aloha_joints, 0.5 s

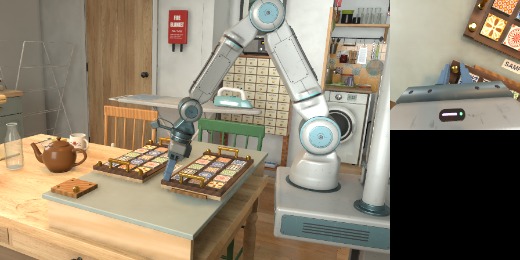R joints 1 24 12 127 -12 14 4, 511 79 153, 28 8 -96, 28 -96 0, 24. Torso joints 516. Base. Camera 201 1093 556, 21 -95 -23, -97 -23 4
[0.020, 0.412, 0.204, 2.209, -0.208, 0.238, 0.071, 0.22, 0.516, 0.000, 0.000, 0.000]

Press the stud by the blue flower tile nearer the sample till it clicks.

[0.040, 0.410, 0.236, 2.135, -0.186, 0.413, 0.051, 0.22, 0.516, 0.000, 0.000, 0.000]
